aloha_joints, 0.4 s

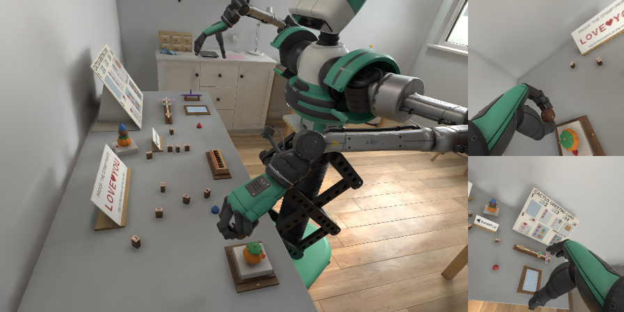R joints 79 118 -45 138 -87 74 -138, 343 -383 306, 1 0 -100, 97 -26 1, 96, tips 15 -12 123, 21 106 124, 4 106 125, -13 107 122, -28 104 102. L joints 66 104 -68 124 66 -48 42, 432 431 138, 1 1 -100, -98 -18 -1, 25, tips 16 -25 124, 24 -64 125, 6 -66 125, -10 -43 56, -22 -42 51. Torso joints 243. Base. Camera 583 775 550, -28 -80 -54, -96 26 10
[1.158, 1.821, -1.193, 2.157, 1.160, -0.844, 0.737, 0.26, 0.016, -0.025, 0.124, 0.024, -0.064, 0.125, 0.006, -0.066, 0.125, -0.010, -0.043, 0.056, -0.022, -0.042, 0.051, 1.377, 2.061, -0.785, 2.413, -1.525, 1.283, -2.401, 1.00, 0.015, -0.012, 0.123, 0.021, 0.106, 0.124, 0.004, 0.106, 0.125, -0.013, 0.107, 0.122, -0.028, 0.104, 0.102, 0.243, 0.000, 0.000, 0.000]

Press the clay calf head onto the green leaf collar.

[1.199, 1.912, -1.283, 2.134, 1.511, -0.677, 0.150, 0.11, 0.017, -0.038, 0.122, 0.023, -0.058, 0.123, 0.006, -0.060, 0.123, -0.010, -0.043, 0.056, -0.021, -0.041, 0.052, 1.376, 2.060, -0.787, 2.413, -1.527, 1.281, -2.401, 1.00, 0.015, -0.012, 0.123, 0.021, 0.106, 0.124, 0.004, 0.106, 0.125, -0.013, 0.107, 0.122, -0.028, 0.104, 0.102, 0.244, 0.000, 0.000, 0.000]
